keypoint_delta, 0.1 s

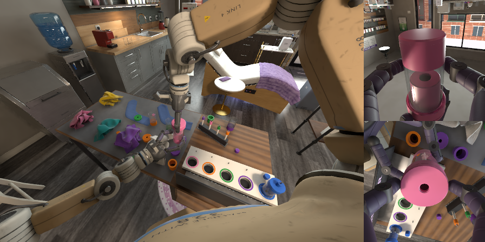R -9 357 340, -2 100 -3, 8 3 100, 58, tips 0 -37 146, 0 37 146. L -12 429 338, 74 1 67, -67 0 74, 42, tips 0 29 146, 0 -30 146. Base. Head -22 46. Camera 1512, 1 71 70, 100 -1 0

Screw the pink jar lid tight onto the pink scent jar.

R500500500501501517499500483t500502500i500495500 L500500500510500489490500511t500471490i500542481 B500500500
